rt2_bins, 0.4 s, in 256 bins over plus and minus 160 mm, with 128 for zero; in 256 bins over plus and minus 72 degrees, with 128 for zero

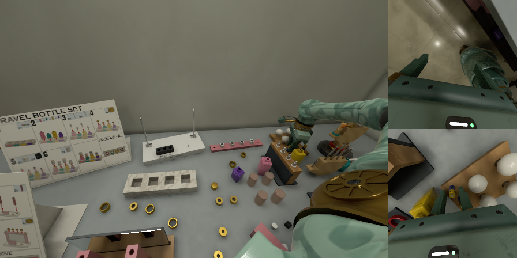R 278 -726 50, -1 0 -100, 60 -80 0, 30. L 270 398 48, 0 -1 -100, 0 -100 1, 110. Base. Head -35 38. Camera 152 -50 547, 65 -45 -62, -57 -82 0

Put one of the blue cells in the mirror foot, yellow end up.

0 128 128 128 128 128 128 255 128 128 128 128 128 128 0 128 128 128 128 128
